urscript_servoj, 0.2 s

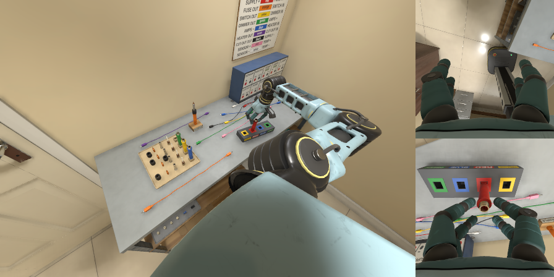R joints 116 122 -115 91 -103 76 89, 259 -669 112, 18 -8 -98, 46 89 1, 29, tips 19 -23 131, 19 23 131, -19 22 131, -19 -22 131. L joints 134 67 -114 117 -67 98 -41, 391 268 327, 0 0 -100, 0 -100 0, 112, tips 19 66 131, 19 -66 131, -19 -66 131, -19 66 131. Torso joints 723. Base. Head -52 50. Camera 100 -62 619, 40 -51 -76, -78 -62 0
servoj([2.0193, 2.1308, -1.9999, 1.5817, -1.7925, 1.3328, 1.5535]) # right
rq_move(188) # right
set_thumb([0.019, -0.023, 0.131]) # right
set_index([0.019, 0.023, 0.131]) # right
set_middle([-0.019, 0.022, 0.131]) # right
set_ring([-0.019, -0.022, 0.131]) # right
servoj([2.3409, 1.1649, -1.9820, 2.0498, -1.1732, 1.7108, -0.7188]) # left
rq_move(0) # left
set_thumb([0.019, 0.066, 0.131]) # left
set_index([0.019, -0.066, 0.131]) # left
set_middle([-0.019, -0.066, 0.131]) # left
set_ring([-0.019, 0.066, 0.131]) # left
set_torso([0.723])
set_base([0.000, 0.000, 0.0000])
set_head([-0.9011, 0.8644])

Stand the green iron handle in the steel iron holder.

servoj([2.0336, 2.1348, -1.9215, 1.6160, -1.8010, 1.4282, 1.5663]) # right
rq_move(186) # right
set_middle([-0.019, 0.023, 0.131]) # right
set_ring([-0.019, -0.023, 0.131]) # right
servoj([2.3416, 1.1645, -1.9814, 2.0489, -1.1724, 1.7117, -0.7191]) # left
set_head([-0.8990, 0.8646])
